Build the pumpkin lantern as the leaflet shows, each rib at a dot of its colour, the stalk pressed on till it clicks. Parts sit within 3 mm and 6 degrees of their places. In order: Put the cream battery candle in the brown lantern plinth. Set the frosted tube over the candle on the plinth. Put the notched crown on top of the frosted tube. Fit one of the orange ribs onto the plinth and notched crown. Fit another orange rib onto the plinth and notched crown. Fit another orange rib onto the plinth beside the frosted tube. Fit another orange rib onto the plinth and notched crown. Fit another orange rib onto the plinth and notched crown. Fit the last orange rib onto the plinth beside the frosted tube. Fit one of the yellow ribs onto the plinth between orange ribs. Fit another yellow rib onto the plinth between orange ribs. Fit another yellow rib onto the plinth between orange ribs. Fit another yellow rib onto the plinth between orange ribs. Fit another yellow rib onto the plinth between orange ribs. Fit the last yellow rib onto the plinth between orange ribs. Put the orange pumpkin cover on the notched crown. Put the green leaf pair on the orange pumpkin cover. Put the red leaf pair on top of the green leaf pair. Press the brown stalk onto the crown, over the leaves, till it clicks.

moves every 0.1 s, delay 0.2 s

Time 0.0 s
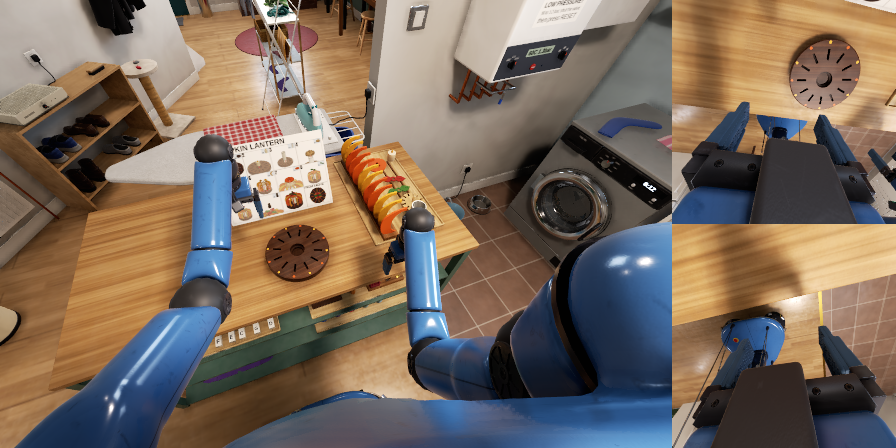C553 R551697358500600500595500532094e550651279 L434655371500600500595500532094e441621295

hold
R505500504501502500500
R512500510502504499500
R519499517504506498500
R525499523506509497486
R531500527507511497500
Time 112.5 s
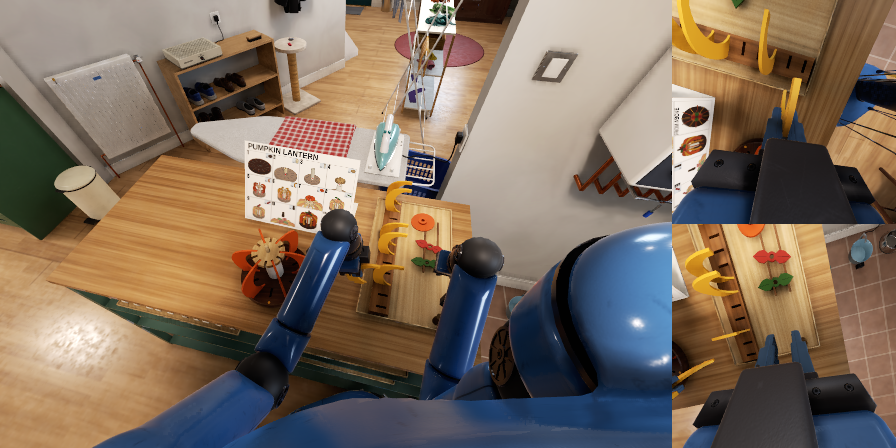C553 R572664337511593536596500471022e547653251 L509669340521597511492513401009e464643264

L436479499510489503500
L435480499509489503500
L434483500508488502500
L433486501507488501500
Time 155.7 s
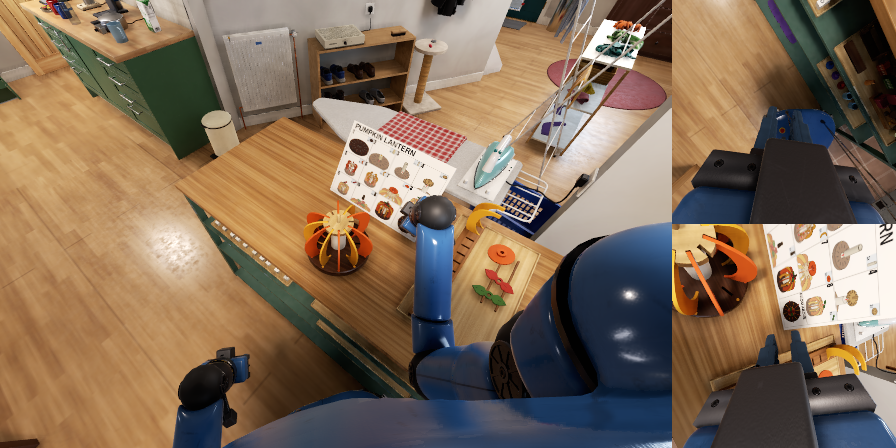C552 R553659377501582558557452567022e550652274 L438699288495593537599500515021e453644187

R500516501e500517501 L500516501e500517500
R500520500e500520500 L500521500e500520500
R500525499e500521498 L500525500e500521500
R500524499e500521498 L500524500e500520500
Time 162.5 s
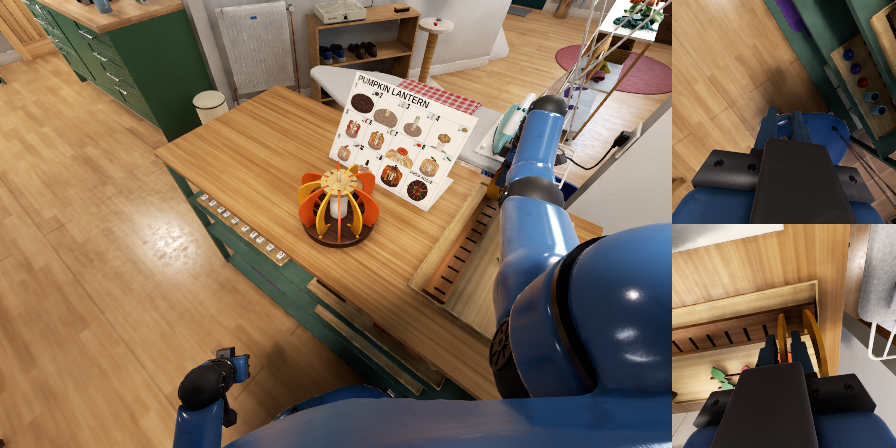C553 R625650407501600500561500579022e588594336 L438699288495593537599500515021e453644187

hold
hold
hold
hold
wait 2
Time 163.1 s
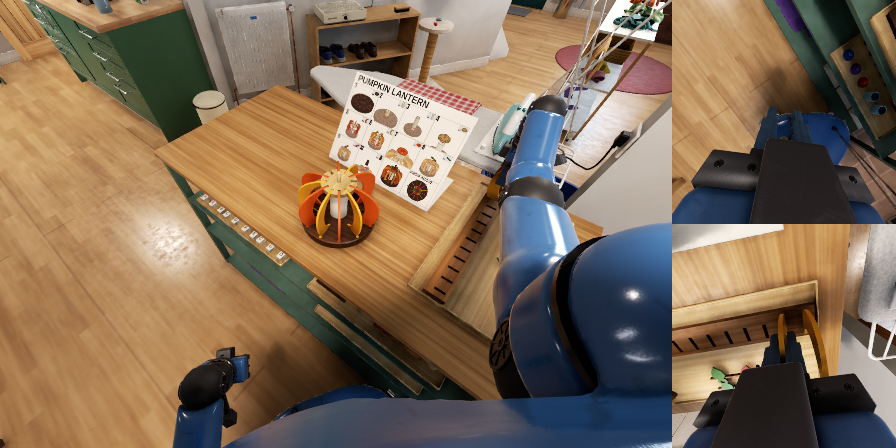C553 R625650407501600500561500579010e588594336 L438699288495593537599500515021e453644187

hold
R500496500
R500492500
R500488500
R500485500
R500481500
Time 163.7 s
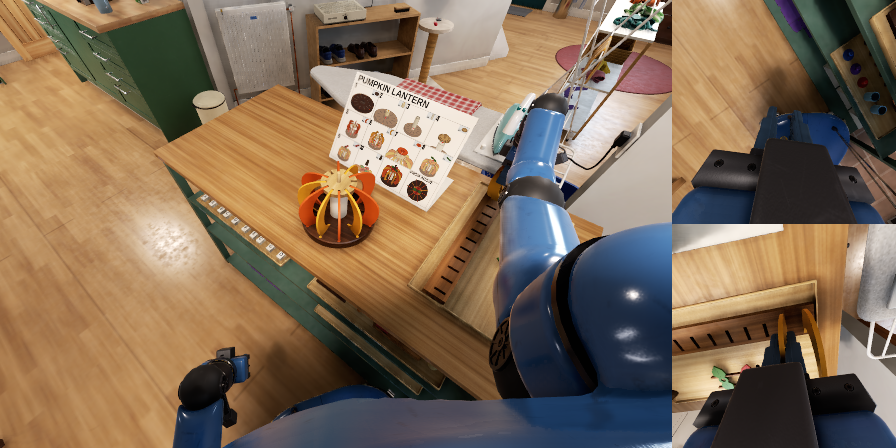C553 R625648407501600500561500579010e589594336 L438699288495593537599500515021e453644187

R499478500
R498471503500501499500
R496464506500502497500
R494457509499502496500
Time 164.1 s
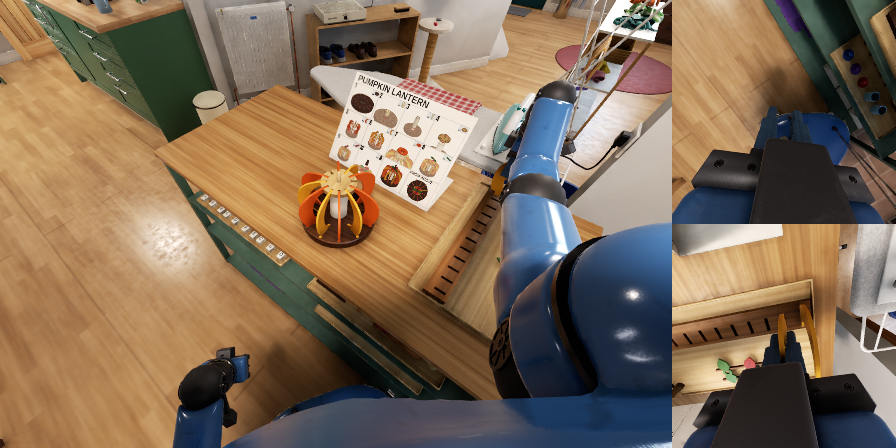C553 R625639407501600500561500579010e588591337 L438699288495593537599500515021e453644187

R491453512499502496500
R488449513500503495500
R485447514501504494500
R482447516501504493500
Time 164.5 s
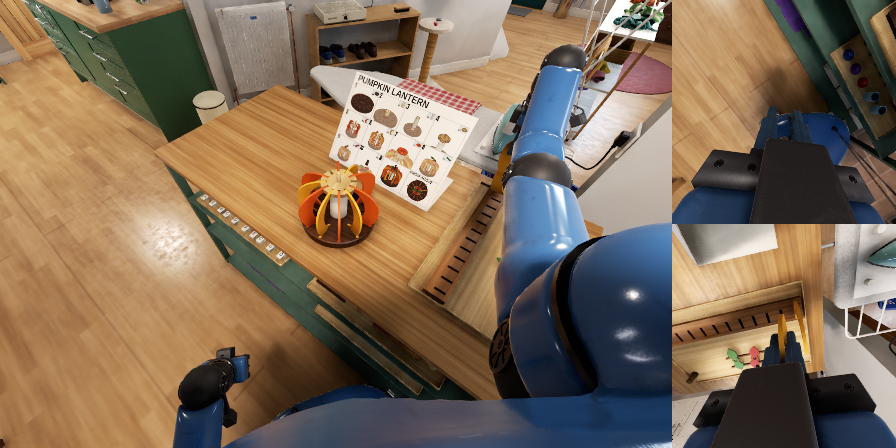C553 R622620412507600499564496577010e585580342 L438699288495593537599500515021e453644187

R478448517501504494500
R473451517502504494500
R469455516504505495500
R464461516505505496500
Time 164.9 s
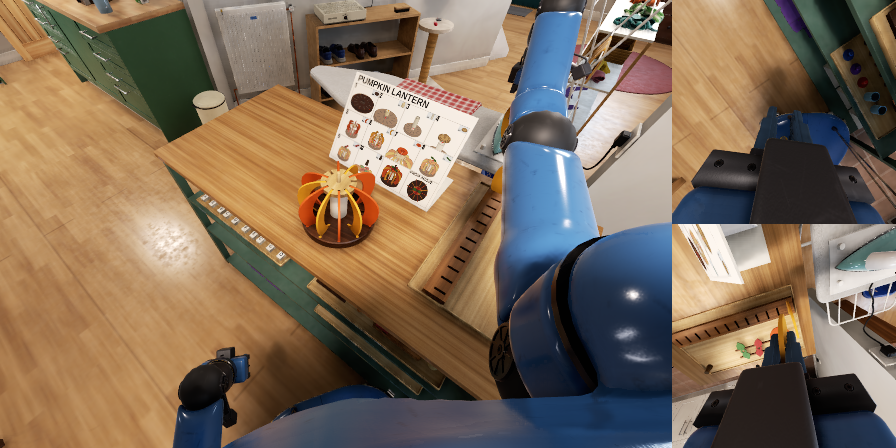C553 R613597419516599501568488572010e578562347 L438699288494593537599500515021e453644187

R459468516505505497500
R452477516505505500500
R447485516505504502500
R442494515504504504500
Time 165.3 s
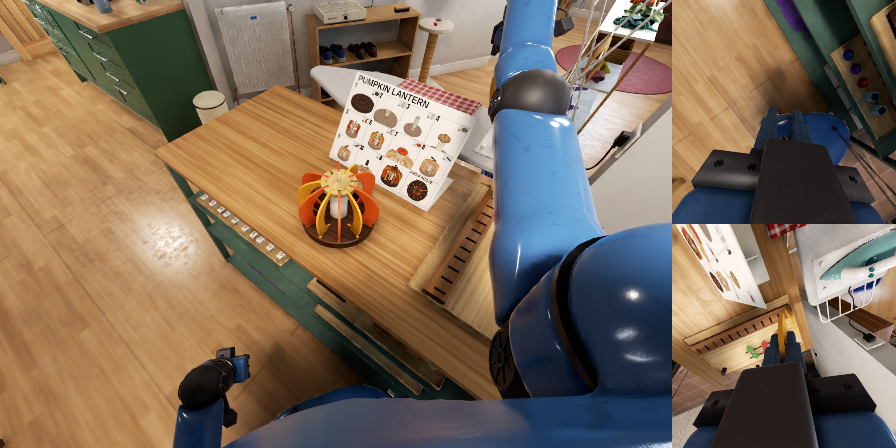C553 R596581425522597506573479566010e566552349 L438699288494593537599500515021e453644187

R439501513504505506500
R436507510503505507500
R435511507502505507500
R435515504500505508500
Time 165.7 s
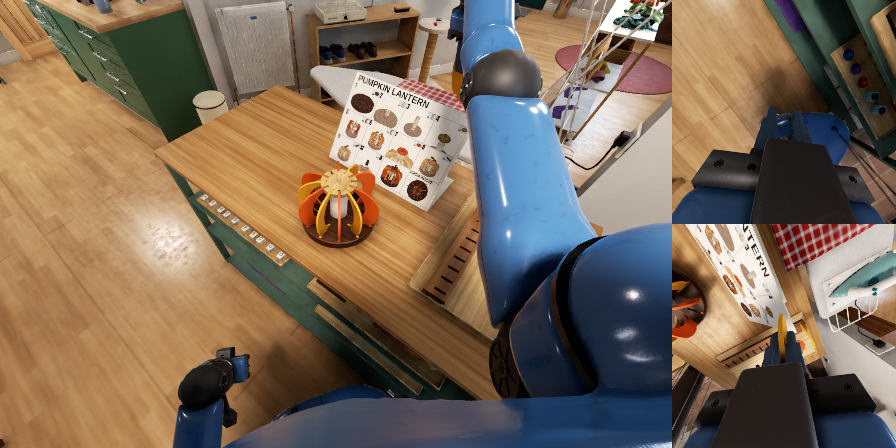C553 R569579431516598511579481559010e554550350 L438699288495593537599500515021e454644187

R436519501499504509500
R437521498499504509500
R439524496499504508500
R441527493499504508500
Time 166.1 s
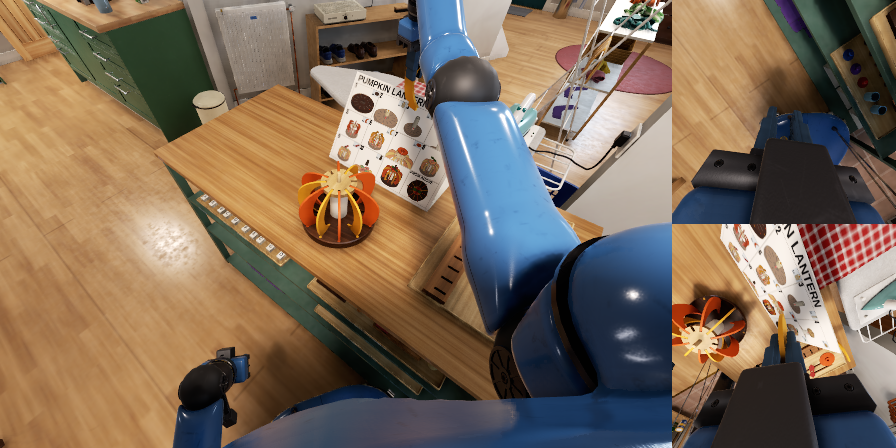C553 R540586432505599510584491553010e542555351 L438699288495593537599500515021e454644187

R442530491498503508500
R444533488498502506500
R448534486498502505500
R454536484498501504500
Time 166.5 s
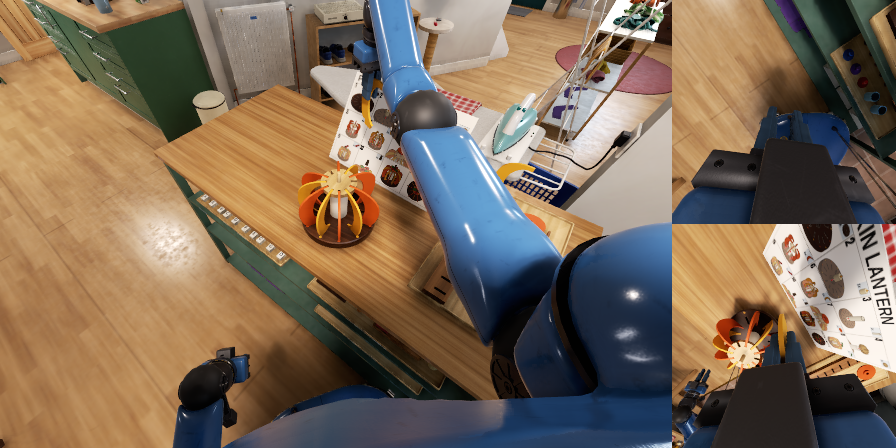C553 R514599428494600507588502548010e531568349 L438699288495593537599500515021e453644187

R460537482498500502500
R469539480498499500500
R478540479498498498500
R486539478498497496500
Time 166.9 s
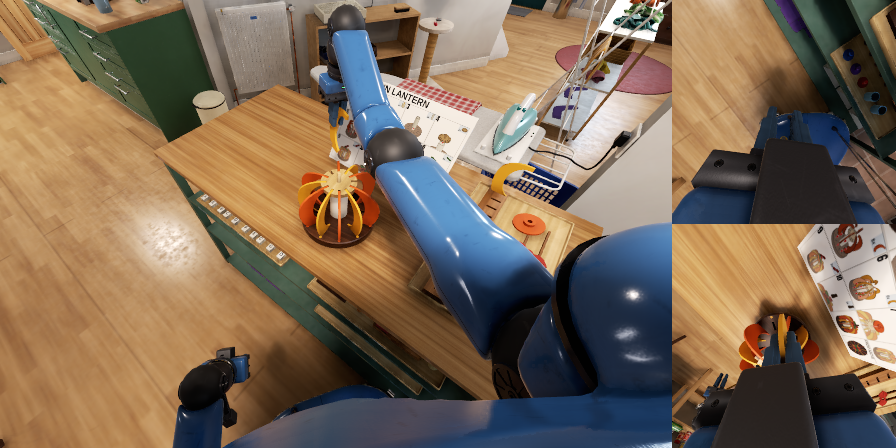C553 R495616420490599504588507547010e522584344 L438699288495593537599500515021e454644187

R492536478497497494500
R497532480497497494500
R500527484498497496500
R501521491
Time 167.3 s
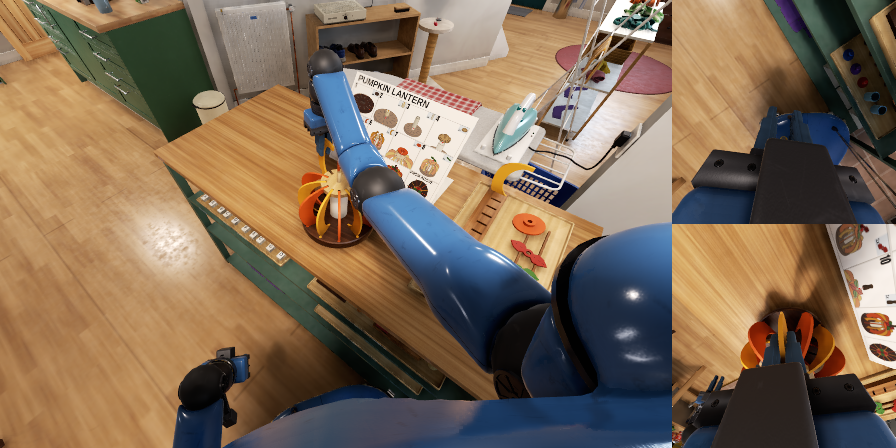C553 R489632411497600501586502551010e519597338 L438699288495593537599500515021e454644187

R501515497500500499500
R501510500
R500507500
hold
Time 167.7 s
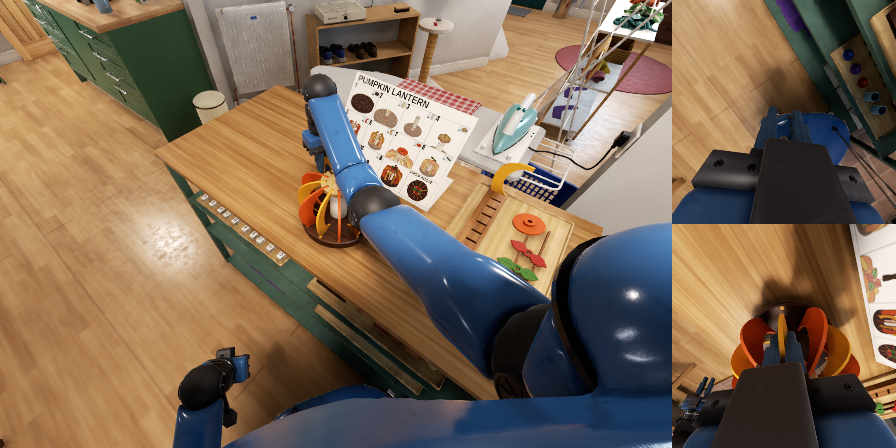C553 R489641407500600500585500552010e519602336 L438699288495593537599500515021e453644187

hold
hold
hold
R500503499
R500505499
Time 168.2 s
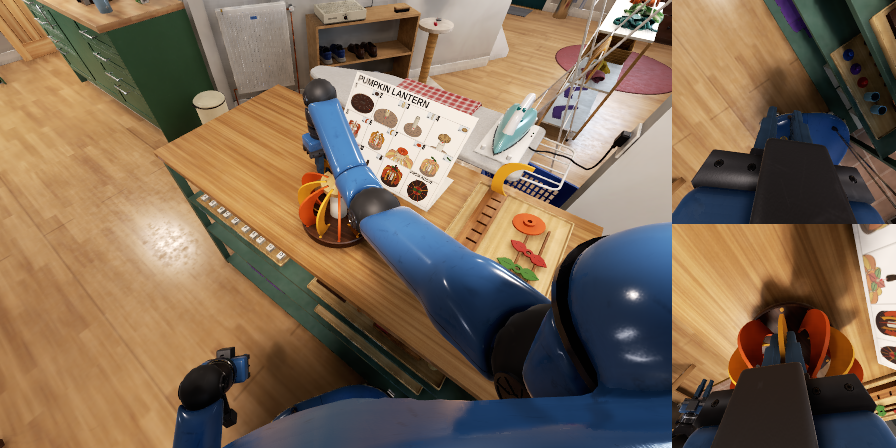C553 R489643407500600500585500552010e519603336 L438699288495593537599500515021e454644187

R500506499
R500506499
R500510500
R500512500
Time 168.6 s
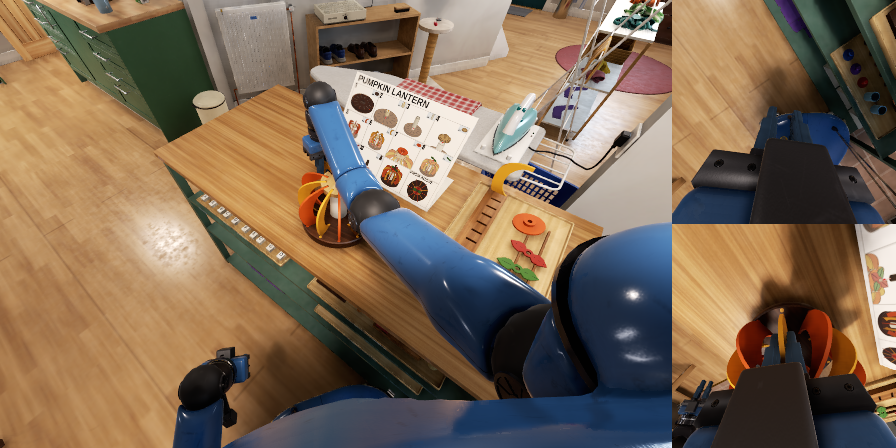C553 R490645407500600500585500552010e519604335 L438699288495593537599500515021e454644187

R500508500
hold
hold
R500501500500500500512
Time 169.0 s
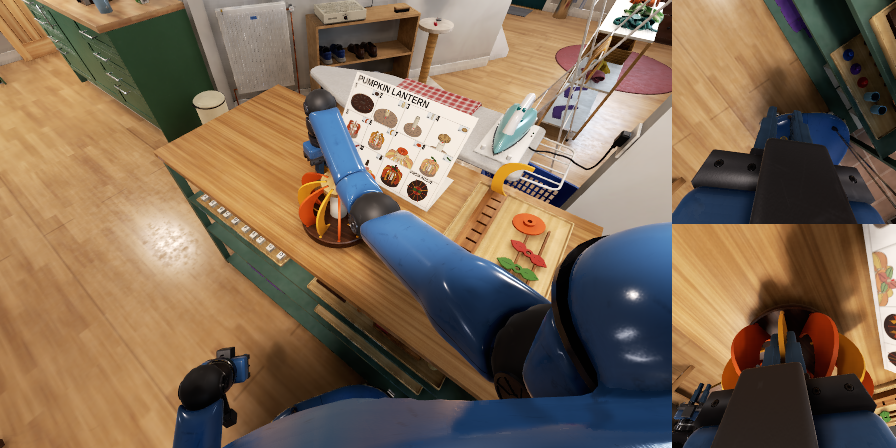C552 R489648407500600500585500552010e519605335 L438699288495593537599500515021e453644187

hold
hold
hold
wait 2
R499497501
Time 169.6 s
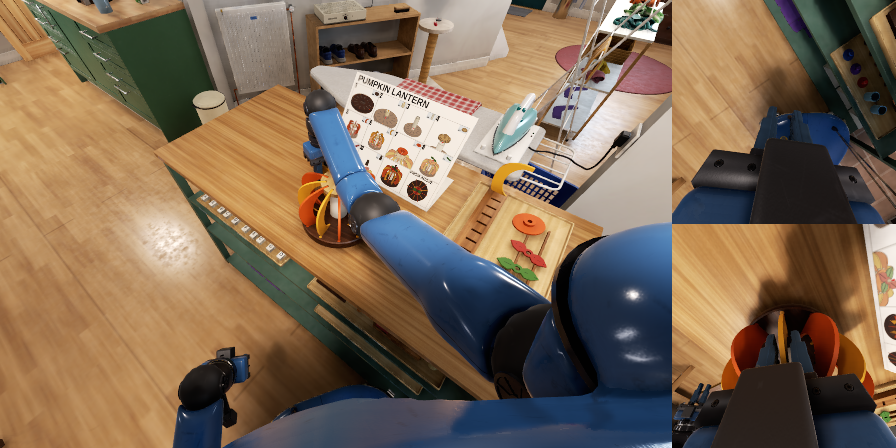C553 R489649407500600499585500552022e519605334 L438699288495593537599500515021e454644187

R498492502
R497486504
R496482507
R495478509
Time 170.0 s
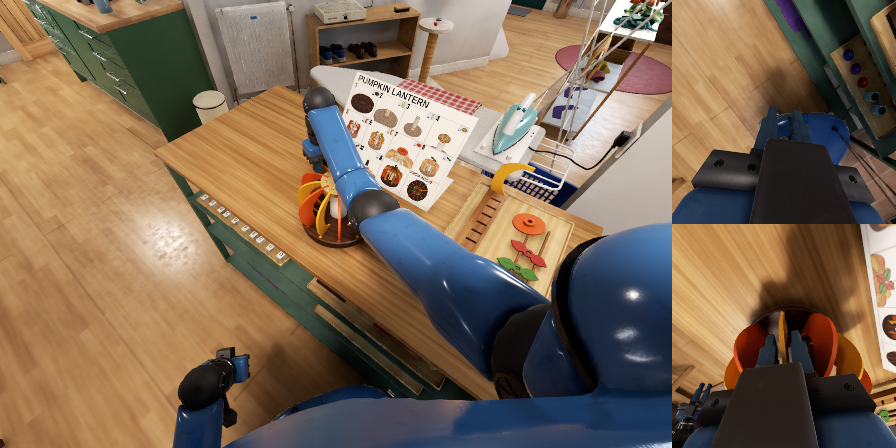C553 R489646408500600500585500552022e518602336 L438699288495593537599500515021e453644187

R494474510
R499471511
R509471513500499500500
R520471514500498500503
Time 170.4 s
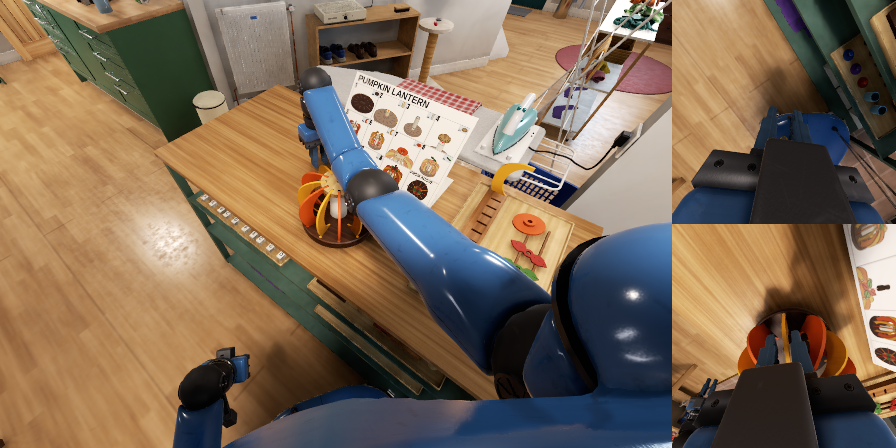C553 R487635412500600499585500552022e517591340 L438699288495593537599500515021e454644187

R529471514500498500500
R537471514500498499500
R544472514500497499500
R549473514500497499500
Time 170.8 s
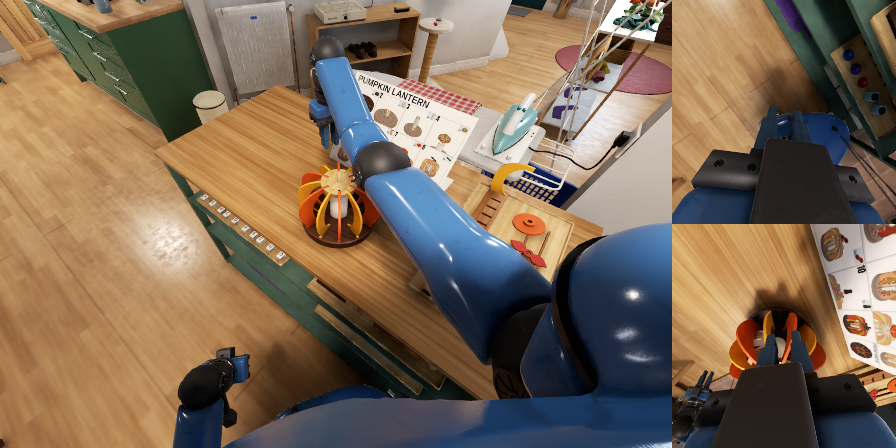C553 R499622419501600499584500555022e522580345 L438699288495593537599500515021e454644187

R553474513500497499500
R556476511500497499500
R559477510500496499500
R562479508500496499500
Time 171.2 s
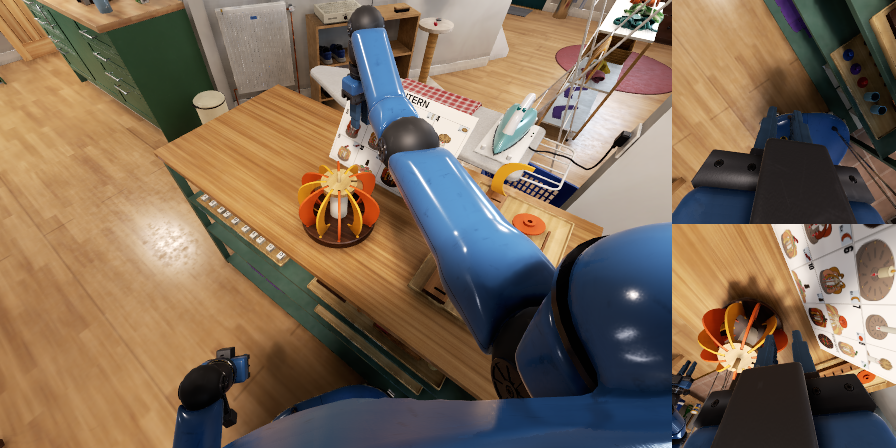C553 R522610425502600499581499559025e534572349 L438699288495593537599500515021e454644187

R563480505500496498500
R563482502501496498500
R563484501501496499500
R563488498501496499500
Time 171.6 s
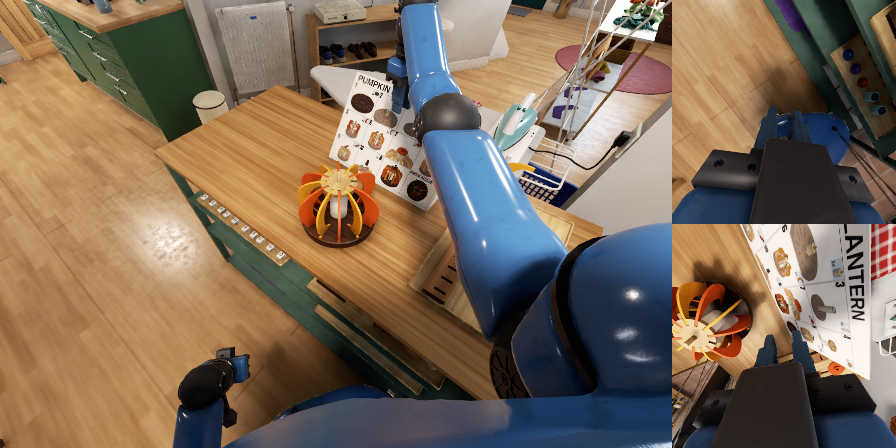C553 R550602428504600500577497564025e548564351 L438699288495593537599500515021e454644187

R564491495501496499500
R564495492501496498500
R562498490501496498500
R560504488501495499500
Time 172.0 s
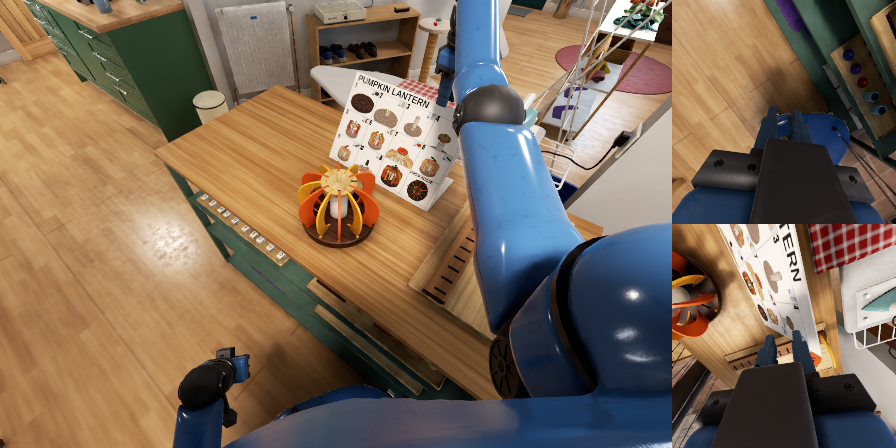C553 R578598427505600502573495569025e563562350 L438699288495593537599500515021e453644187

R557509486502495499500
R553516485502496499500
R549523486501497499500
R545528487501497499500
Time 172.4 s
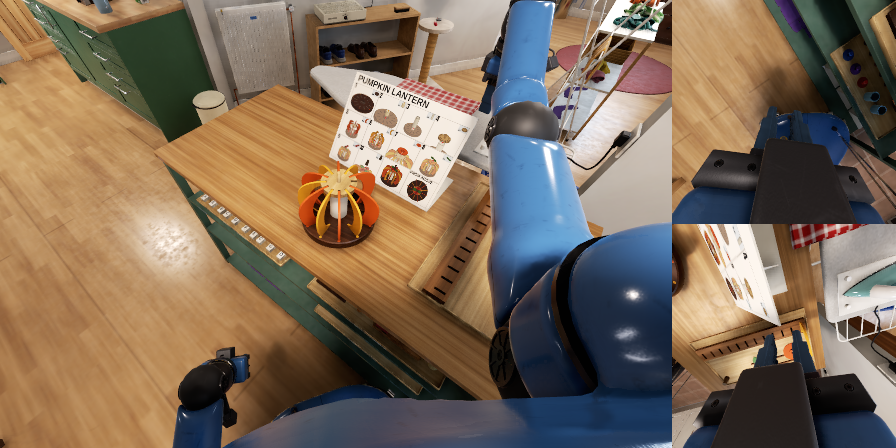C553 R604602422506600505567492574025e577569347 L438699288495593537599500515021e453644187

R540532487502496499500
R534534488502496499500
R529535489501497499500
R524533491501498499500
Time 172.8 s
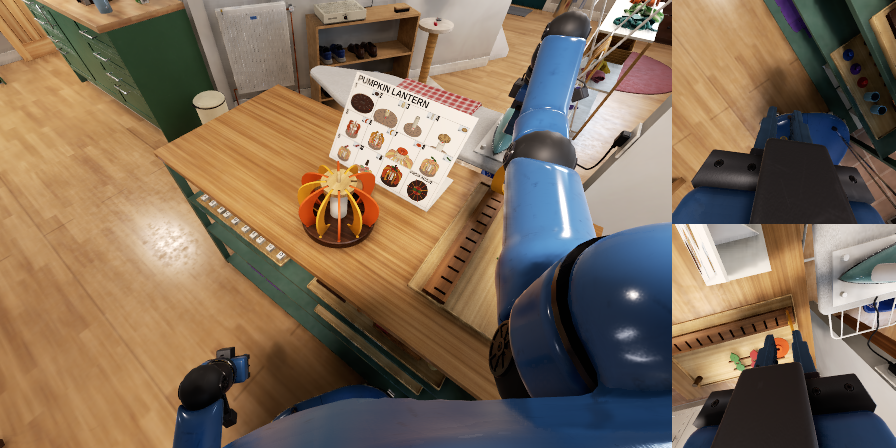C553 R622616416507600507563490577025e586579342 L438699288495593537599500515021e453644187

R518530493501498500500
R511525496501499500500
R504519498
R500513499
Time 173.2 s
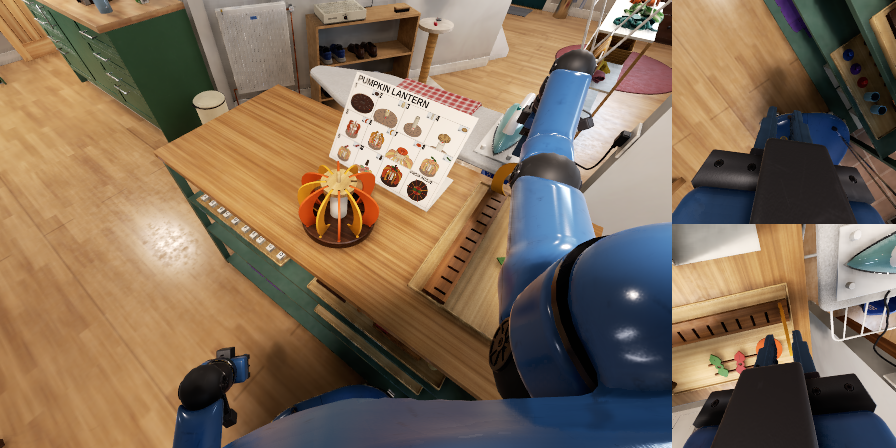C553 R630629413507599509561489579025e590585338 L438699288495593537599500515021e453644187

R500508500
R500505500
hold
hold
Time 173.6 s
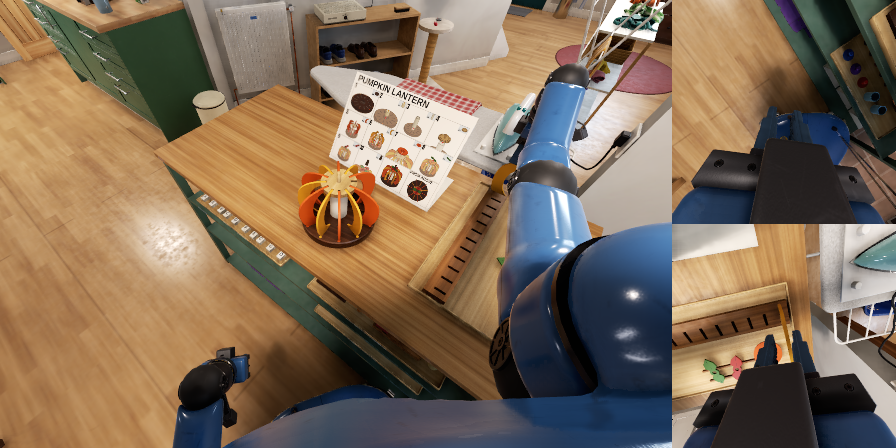C553 R631634413507599509561489578025e590587338 L438699288495593537599500515021e454644187

hold
R500505500
R500511501
R501521502
R502526503
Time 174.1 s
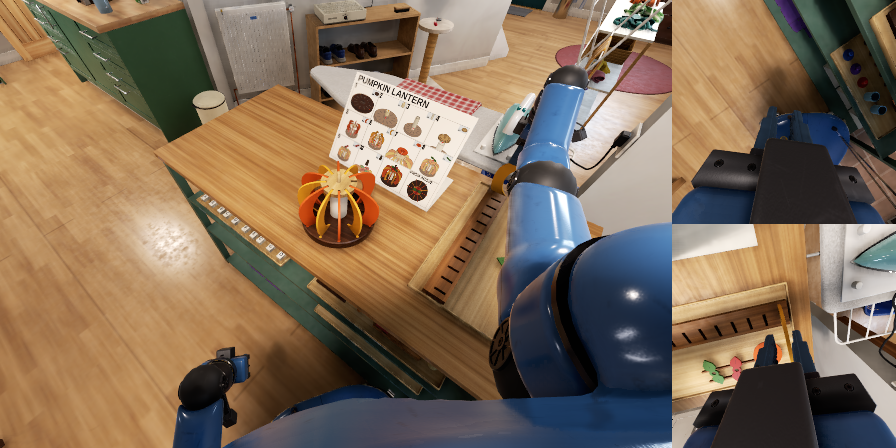C552 R631635413507599509561489578025e590587338 L438699288495593537599500515021e454644187

R502521502
R501511500500500500475
R498504497
R496501495499499501500
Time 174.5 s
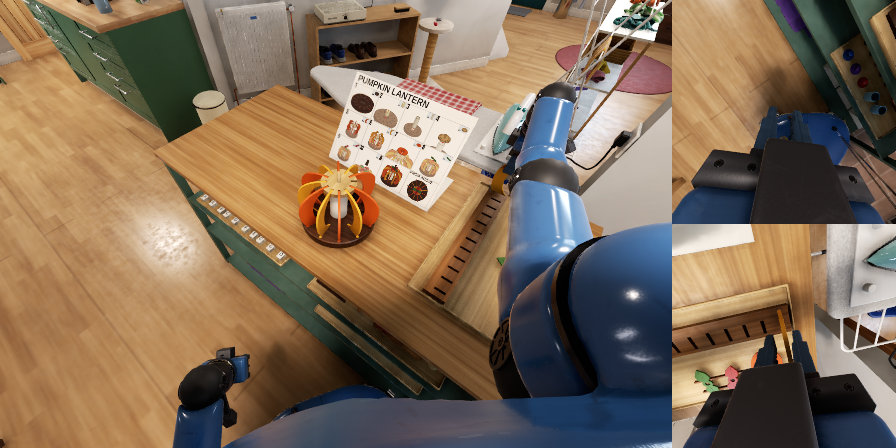C553 R631645414507599509561489578025e590586338 L438699288495593537599500515021e453644187

R496500496
hold
R500496499
R500492499
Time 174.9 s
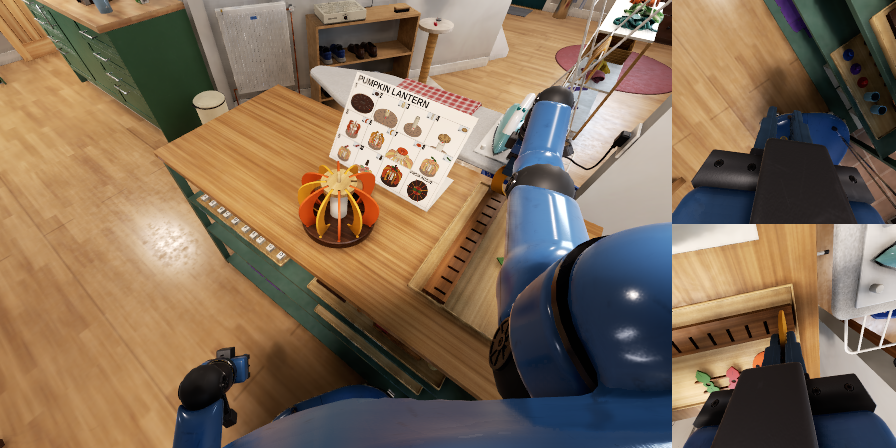C553 R630645413506600508560490579009e590589337 L438699288495593537599500515021e453644187

R499488499
R499485499
R498482498
R499481498
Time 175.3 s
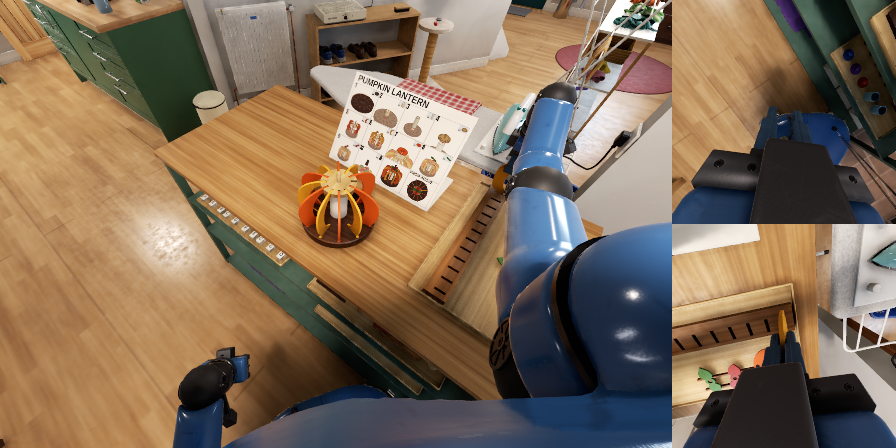C553 R630642412506600508560490579009e590590337 L438699288495593537599500515021e453644187

R499488499
hold
hold
hold
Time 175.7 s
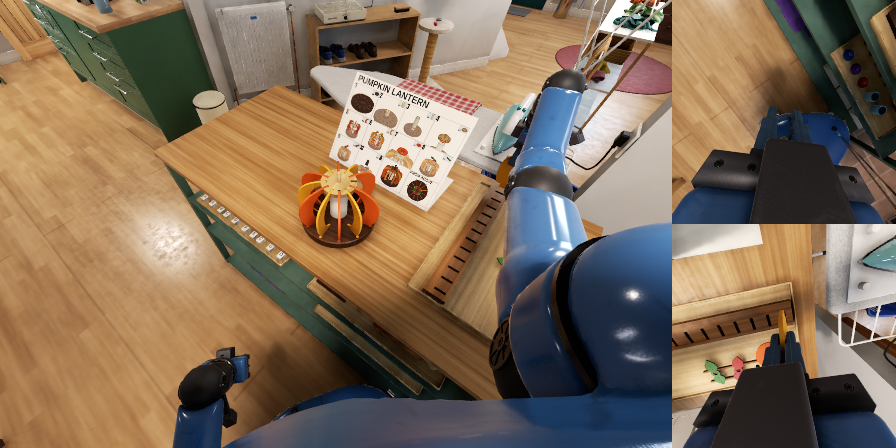C553 R630635412506600508560490579009e590589337 L438699288495593537599500515021e453644187

R500498500 L500498500
R500494500e500493500 L500494500e500495500
R500488500e500487500 L500489500e500488500
R500483499e500482500 L500483500e500482500
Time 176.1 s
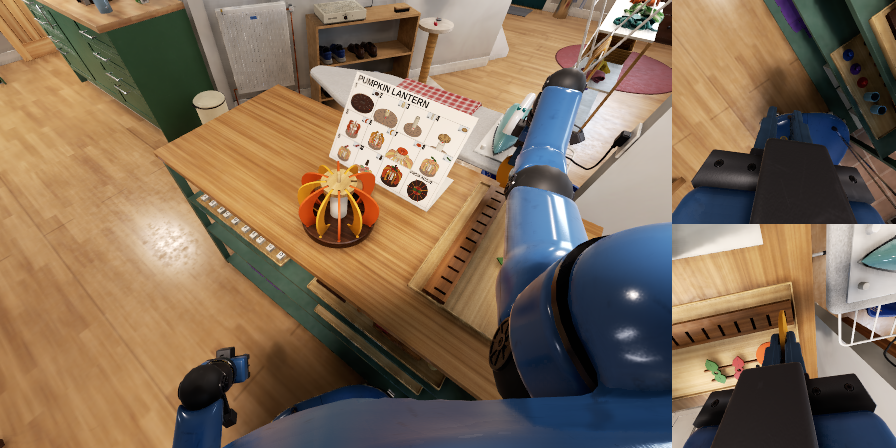C553 R629635412506600508560490579009e590589337 L438699288495593537599500515021e453644187

R500478499e500479500 L500478499e500479500
R500474499e500476501 L500474499e500479500
R500474500e501477501 L500474500e500480500
R500477500e500478501 L500477500e500480500
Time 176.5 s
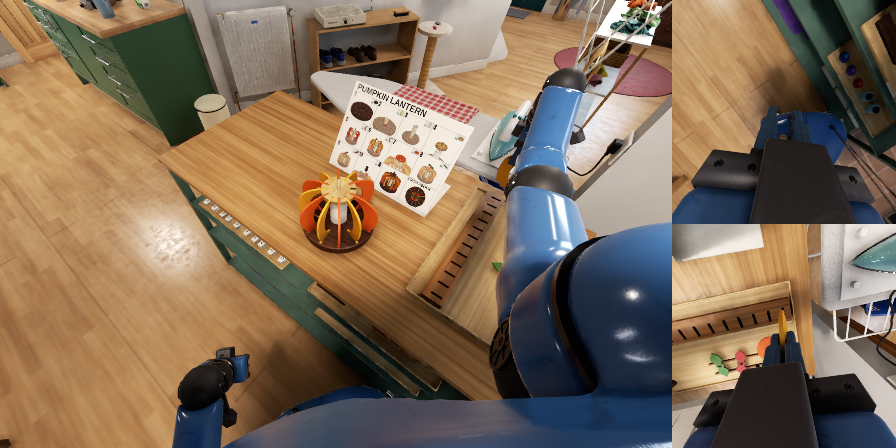C553 R630634412506600508560490579009e590589337 L438698288495593537599500515021e453644187

R500479500e500479500 L500480500e500480500
R500479500e500479500 L500480500e500480500
R500479500e500479500 L500480500e500480500
R500481499e500480500 L500481500e500480500
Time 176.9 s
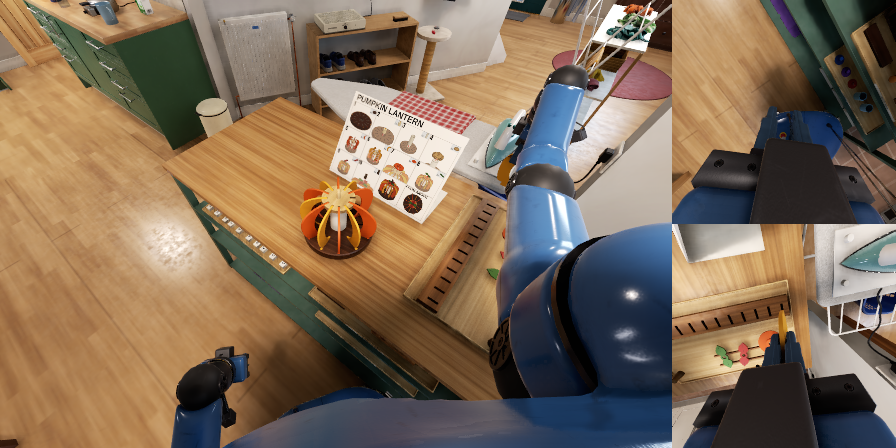C553 R630634412506600508560490579009e590588338 L438697288495593537599500515021e453644187

R500481499e500480500 L500481500e500480500
R500480500e500479500 L500480500e500480500
R500478500e500478500 L500478500e500480500
R499479500e500479500 L500479500e500479500
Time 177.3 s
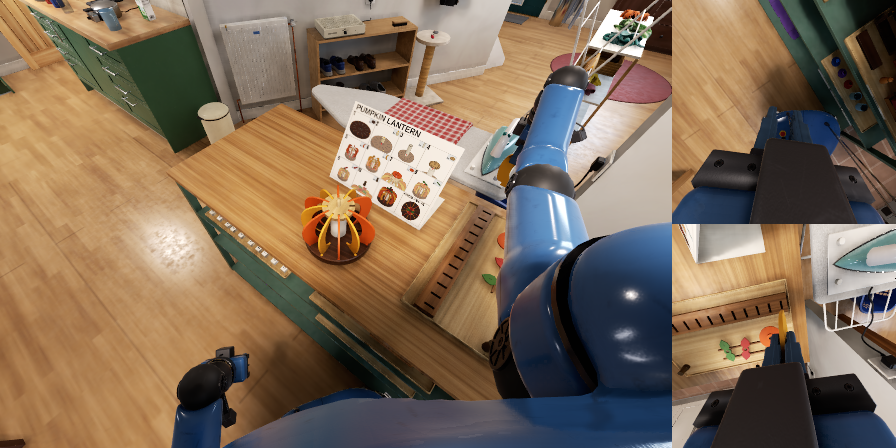C553 R630634412506600508560490579009e590588338 L438698288495593537599500515021e453644187

R500479500e500479500 L500479500e500479500
R500479500e500479500 L500479500e500479500
R500479499e500479500 L500479500e500479500
R500481499e500479500 L500482499e500479500
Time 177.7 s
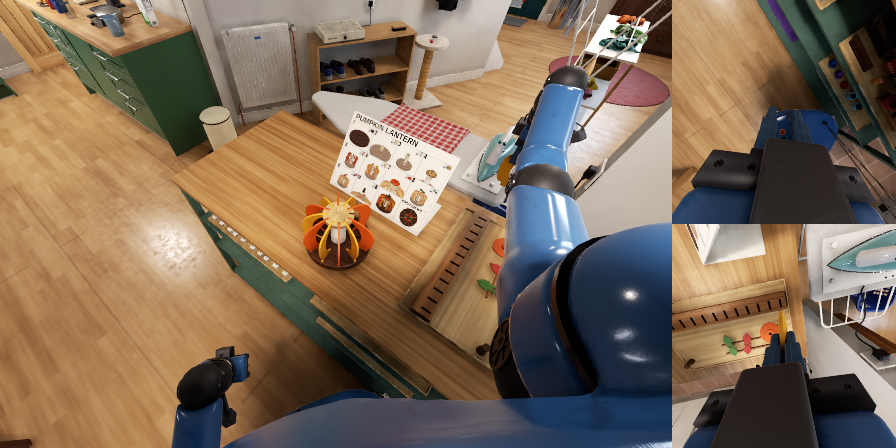C553 R630634412506600508560490579009e590588338 L438698288495593537599500515021e453644187

R500486500e500482500 L500486499e501480500
R500492500e500489500 L500492500e500488500
hold
hold
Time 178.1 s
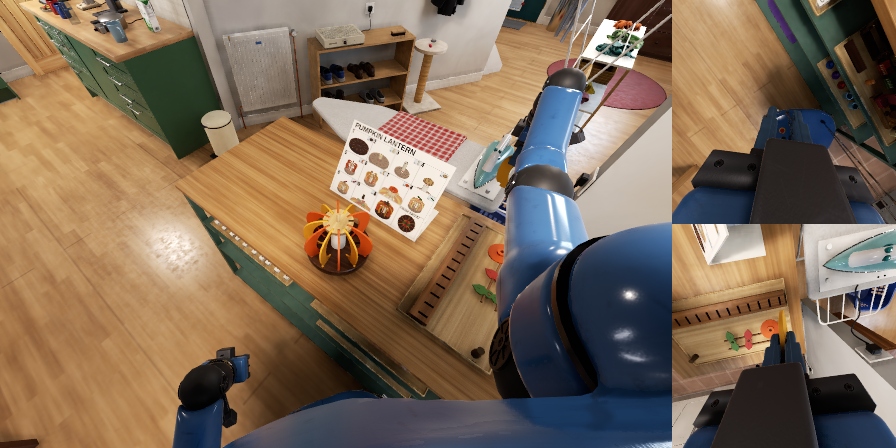C552 R630636412506600508560490579009e590589337 L438700288495593537599500515021e453644187

hold
hold
hold
R490503496501507500500
R479508492502515500500
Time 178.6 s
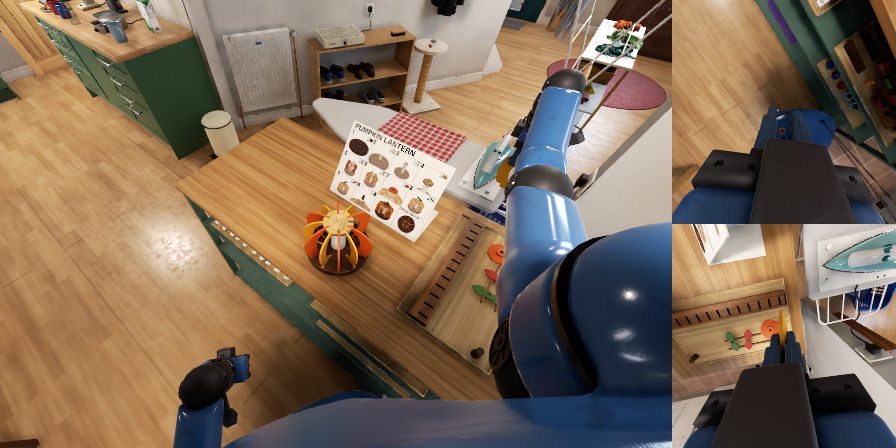C553 R630636412506600508560490579009e590589337 L438699288495593537599500515021e453644187

R470514490503521501500
R462516488503525502500
R456519486503529502500
R451521485504533503500
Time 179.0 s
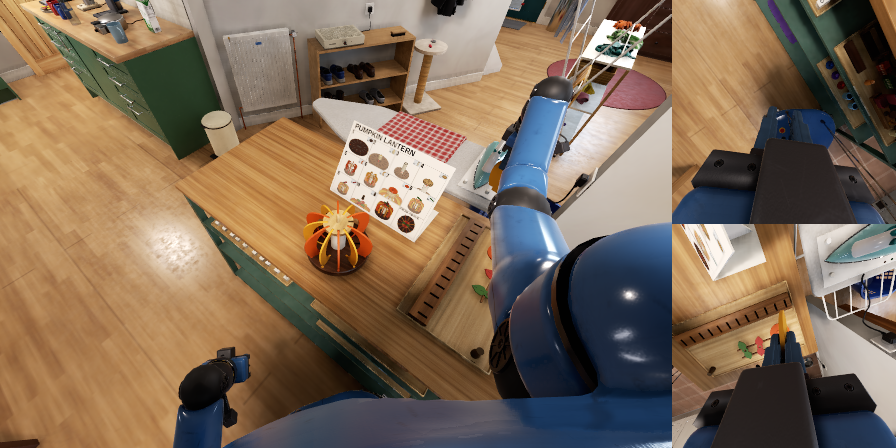C553 R620640408507599510578488561009e582607332 L438699288494593537599500515021e453644187

R446523485505537504500
R443523486505540504500
R442523487505541505500
R440524488504541506500
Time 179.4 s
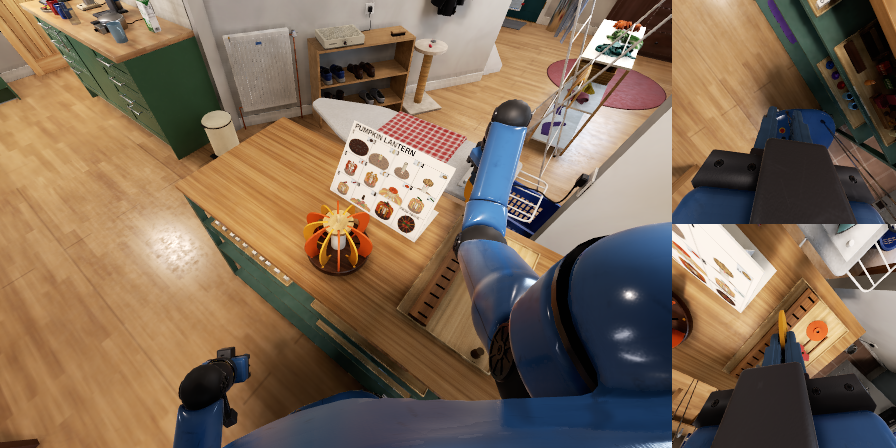C553 R598650402509599513599489512009e568625323 L438699288494593537599500515021e453644187

R439523489503541507500
R439522491502542508500
R439521491501541508500
R439520491500539507500
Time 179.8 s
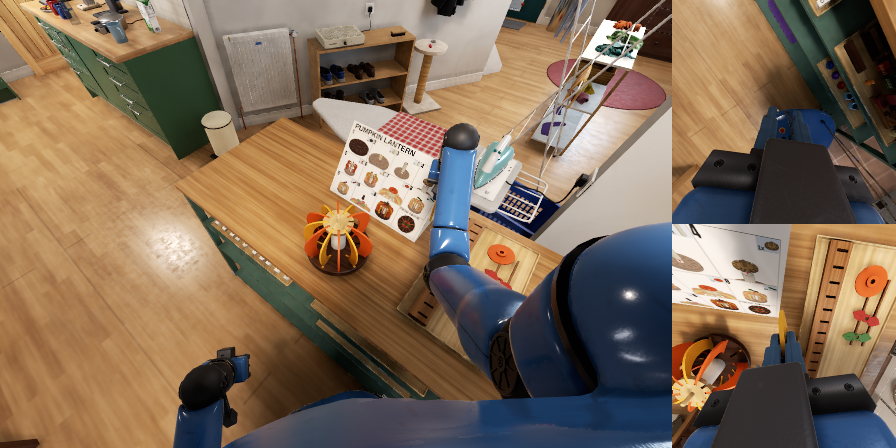C553 R571660396508599513587499451009e555634315 L438699288494593537599500515021e453644187

R441519491498537507500
R443518492497535506500
R448518492496532505500
R455517493496528504500
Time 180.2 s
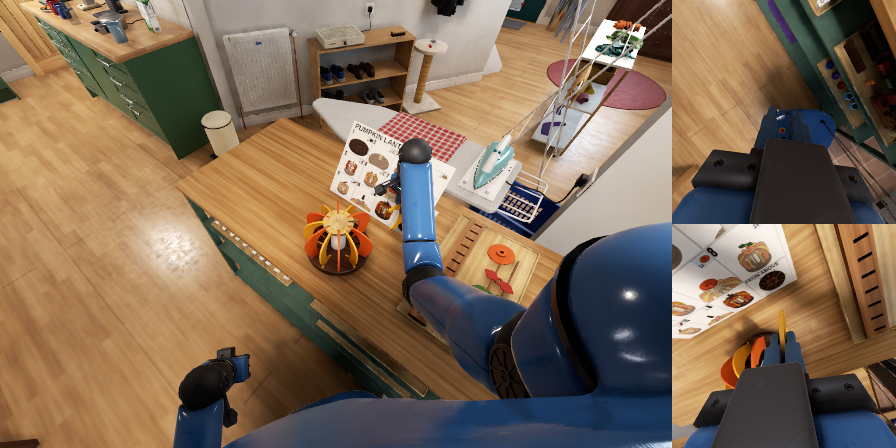C553 R544669392504600507545505411009e545637312 L438699288494593537599500515021e453644187

R464515495497522504500
R473515496498516503500
R486514497499509501500
R496512499
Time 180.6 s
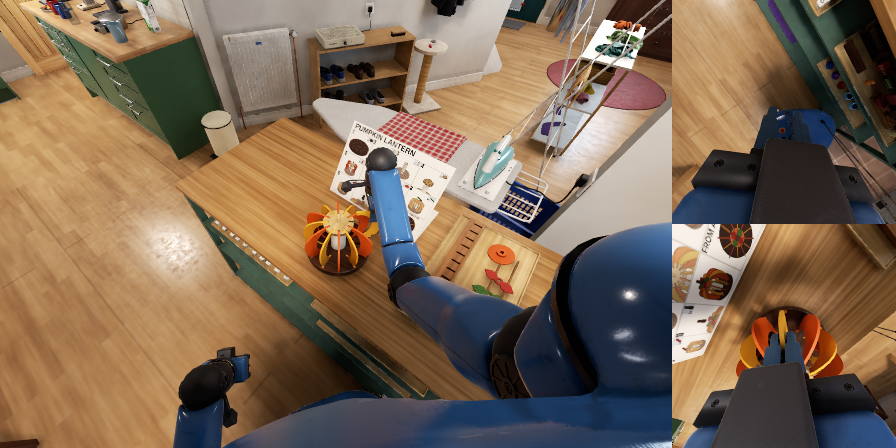C553 R526676388501600501508501400009e540637311 L438699288495593537599500515021e454644187

R500510500
R501507500
hold
R500501500
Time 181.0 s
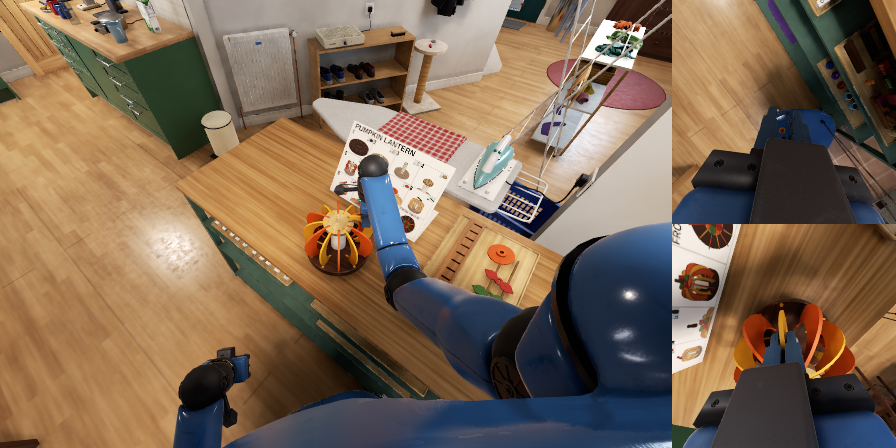C553 R523682388500600500503500400009e539637311 L438699288495593537599500515021e453644187

hold
hold
R500503500499500500500
R500507501
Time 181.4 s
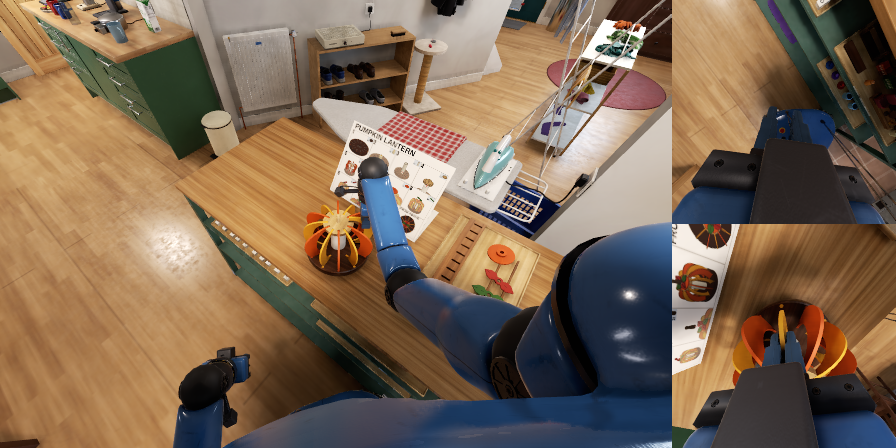C553 R524682388500600500503500400009e539637311 L438699288495593537599500515021e453644187

R500507501
R500506501
R500509500
R500512499
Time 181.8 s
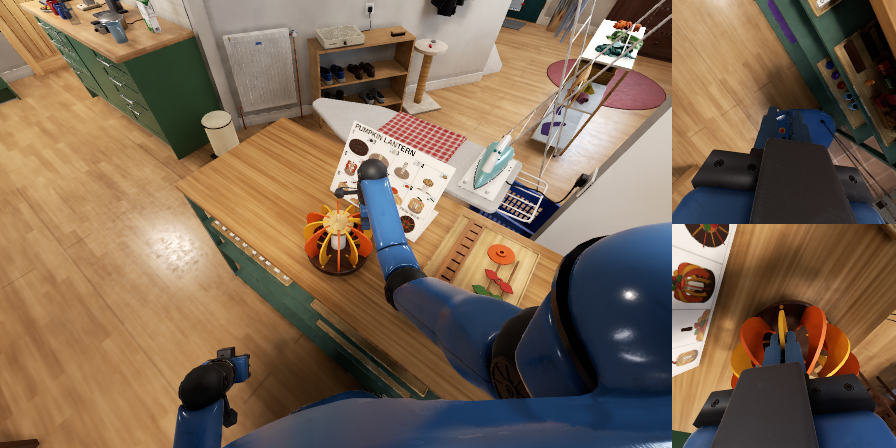C553 R523685388500600499503499400009e539637311 L438699288495593537599500515021e453644187

R500509499
hold
hold
R500501500499500500513
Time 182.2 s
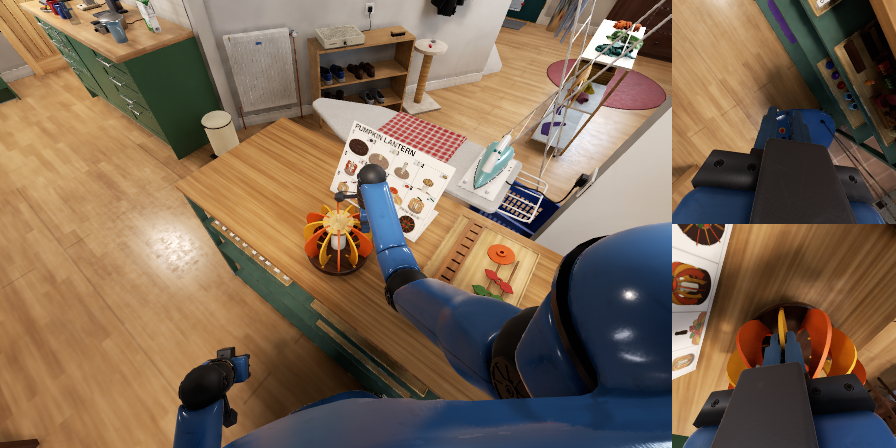C552 R523689388500600499503499400009e539637311 L438699288495593537599500515021e453644187

hold
hold
R500501499500500500500
hold
